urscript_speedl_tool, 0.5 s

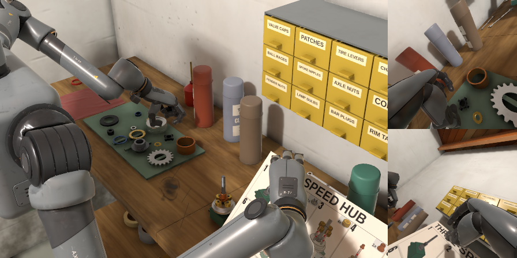R 150 649 815, 16 56 81, 8 -83 55, 12, tips 17 32 124, 25 61 124, 6 61 124, -14 61 121. L -123 821 1300, 1 100 1, -94 1 -33, 17, tips 17 -23 108, 26 -69 109, 6 -44 75, -13 -40 66. Base. Camera 1780, -3 54 84, 100 5 0

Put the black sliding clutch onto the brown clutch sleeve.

speedl(in_tool([0.000, 0.000, 0.000, 0.00, 0.00, 0.00]), a=5) # right
rq_move(222) # right
set_thumb([0.000, 0.000, 0.000]) # right
set_index([0.000, 0.000, 0.000]) # right
set_middle([0.000, 0.000, 0.000]) # right
set_ring([0.000, 0.000, 0.000]) # right
speedl(in_tool([-0.001, 0.000, 0.025, 0.00, 0.00, 0.00]), a=5) # left
rq_move(210) # left
set_thumb([0.000, 0.000, 0.000]) # left
set_index([0.000, 0.000, 0.000]) # left
set_middle([0.000, 0.000, 0.000]) # left
set_ring([0.000, 0.000, 0.000]) # left
set_base([0.000, 0.000, 0.000])
